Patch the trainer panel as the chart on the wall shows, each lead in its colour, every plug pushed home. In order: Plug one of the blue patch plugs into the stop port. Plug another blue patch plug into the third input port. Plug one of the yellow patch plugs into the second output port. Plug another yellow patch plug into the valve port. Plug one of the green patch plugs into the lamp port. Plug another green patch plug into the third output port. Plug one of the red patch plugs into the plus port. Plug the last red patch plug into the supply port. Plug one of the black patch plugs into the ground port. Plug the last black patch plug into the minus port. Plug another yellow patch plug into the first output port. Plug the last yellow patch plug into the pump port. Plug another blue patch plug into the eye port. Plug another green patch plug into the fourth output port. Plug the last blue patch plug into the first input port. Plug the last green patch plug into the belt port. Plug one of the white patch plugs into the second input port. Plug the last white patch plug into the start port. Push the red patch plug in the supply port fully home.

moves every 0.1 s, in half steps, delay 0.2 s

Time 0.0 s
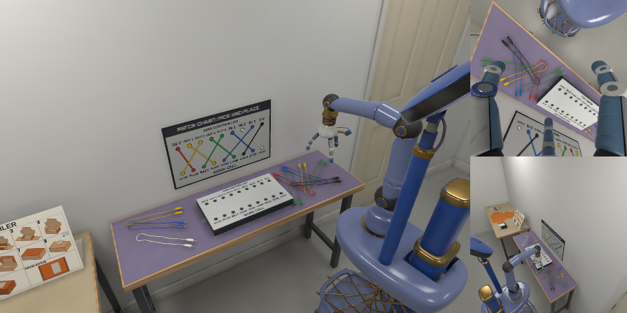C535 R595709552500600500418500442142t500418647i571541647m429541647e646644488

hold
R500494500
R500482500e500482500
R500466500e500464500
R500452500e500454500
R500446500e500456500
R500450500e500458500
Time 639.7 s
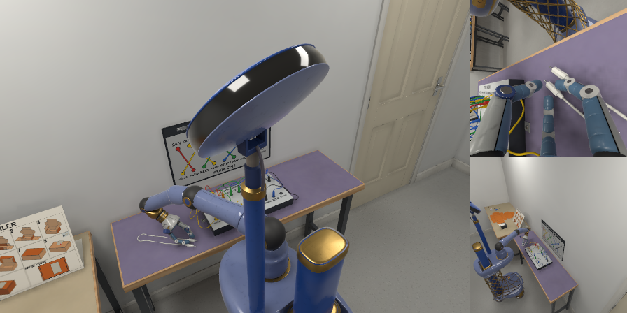C535 R427783492572565475439576522025t500480646i518510647m482510647e446705475

hold
hold
hold
hold
Rt500504500i496498500m504498500
R502502499
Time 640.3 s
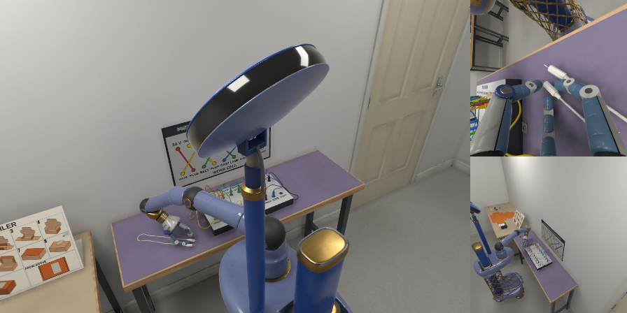C535 R427785492572565475439576522024t500480646i517510646m482510647e446706475

R502504499t500504500m504498500
R500504500m502499500
Rt500503499i496498498m505498498
Rt500505498i493497497m508496496
Rt500505498i493497497
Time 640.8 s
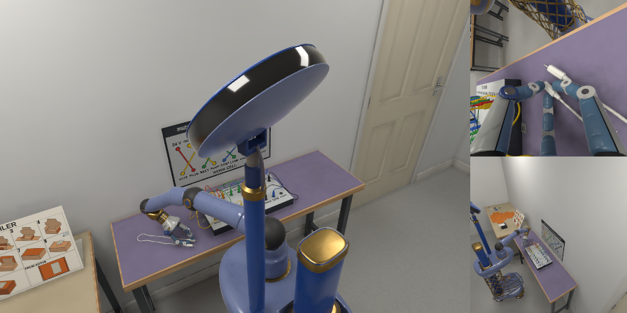C535 R427786492572565475439576522015t500484646i514507646m486507647e446706475

Rm507497497
Ri493498497
hold
Rt500501500
hold
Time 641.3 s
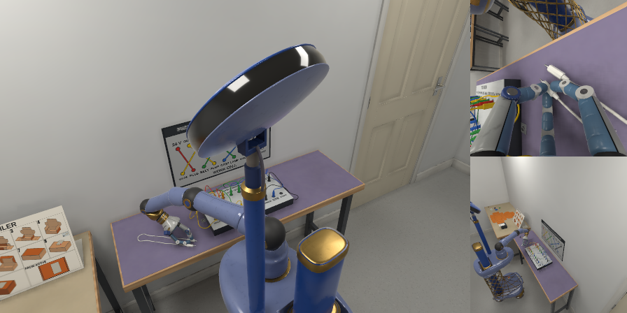C535 R427786492572565475439576522008t500489644i512505645m488504645e446707475

hold
Rm507498497
hold
R500496500
R500490500
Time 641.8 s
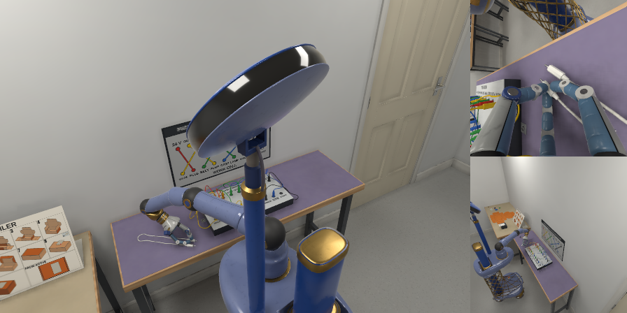C535 R427786492572565475439576522008t500490644i512505645m488504645e446707475

R500484500
R500476500
R500464500
R502468499500502500500
R501482502
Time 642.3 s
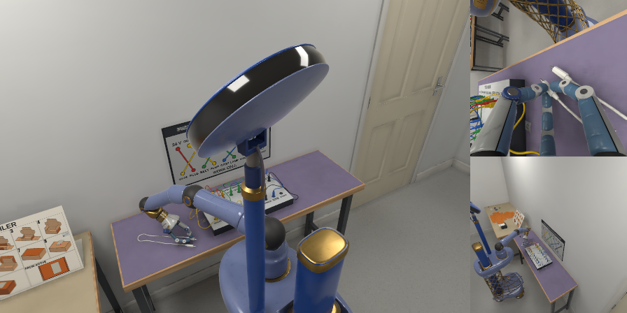C535 R427782492572565475439576522008t500490644i512505645m488504645e446704475

hold
R500498500
hold
hold
hold
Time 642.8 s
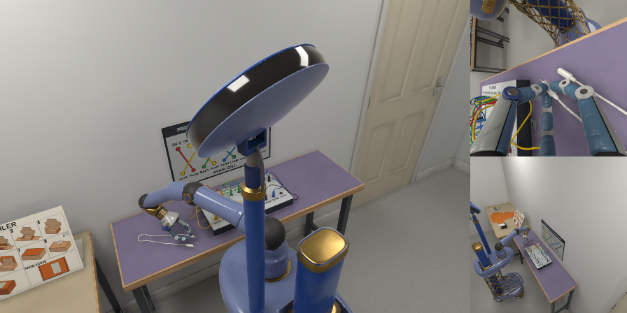C535 R427778492572565474439576523008t500490644i512505645m488504645e446700476

R487482497521504519500
R474466493543508537500
R472460489552512546500
R473470491549514549500
R474478493547514550500
R478480491546514551500
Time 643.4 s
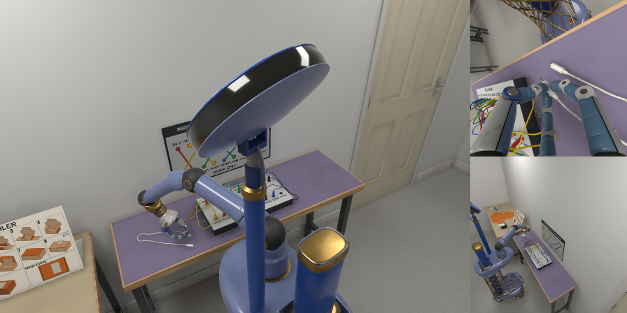C535 R423774491555583489427554542008t500490644i512505645m488504645e450677472

R479482490544514552500
R482484491542516553500e533424432
R483484493540516554500
R483484493537514555500
R485484492529510548500
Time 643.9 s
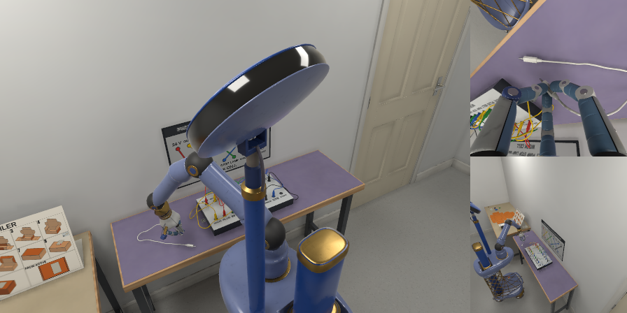C535 R416770490514596523423496564008t500490644i512505645m488504645e459650457

R489486492522508540500
R493490495521508532500
R492484493521508532500
R486468494523508538500
R480448496526508543500
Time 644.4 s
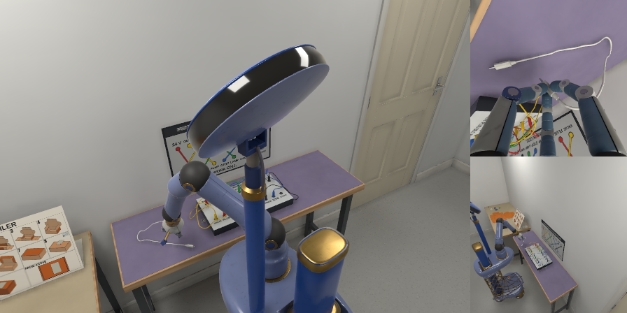C535 R412767490482588544439455565008t500490644i512505645m488504645e457645428

R475422499521504534500
R478402500
R487394502
R492394502
R494396501
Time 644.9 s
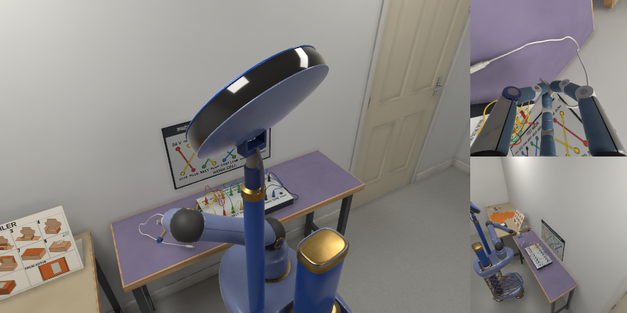C535 R407751488461571558460430559008t500490644i512505645m488504645e457654395

R495396503
R497396504e602430579
R498396501
R498394501
R496392502
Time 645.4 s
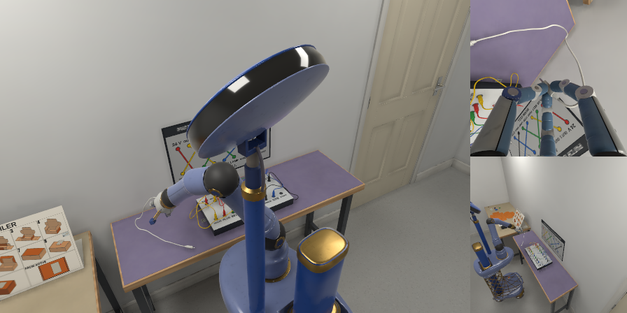C535 R406726488461571559460430559008t500490644i512505645m488504645e483630413

R488396504
R479402506
R474416506
R478430504
R485446505
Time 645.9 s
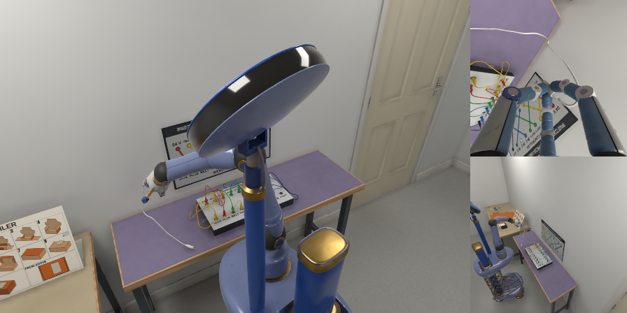C535 R405699489461571559460430559008t500490644i512505645m488504645e500623426

R490460503
R492468502
R495468503
R495468503
R496466502
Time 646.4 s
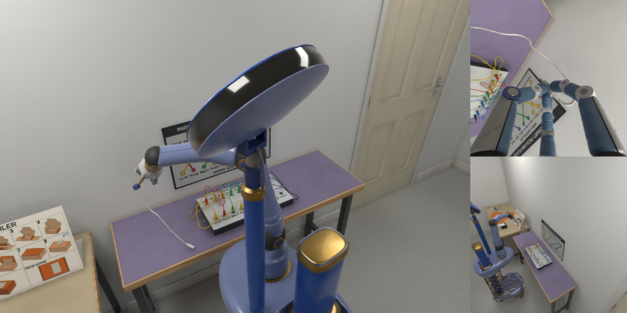C535 R400683490461571559460430559008t500490644i512505645m488504645e500623426

R496466500
R496466500
R496466502
R498464501
R500456500
